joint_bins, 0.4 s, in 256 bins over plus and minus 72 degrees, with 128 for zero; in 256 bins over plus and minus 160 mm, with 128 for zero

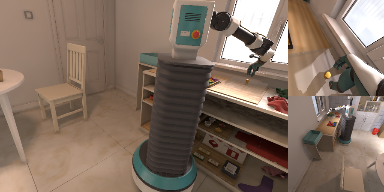R joints 5 69 61 86 -49 -28, 389 -701 925, 2 0 -100, 100 -10 2, 44, tips 15 17 125, 23 76 126, 6 76 125, -10 40 67, -22 39 59. Torso joints 408. Base. Camera -1011 168 1215, 92 5 -40, 9 -99 7

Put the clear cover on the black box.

133 122 122 124 127 123 117 128 128 128 128 128 128 128 128 128 128 128 128 128 128 128 128 128 128 128
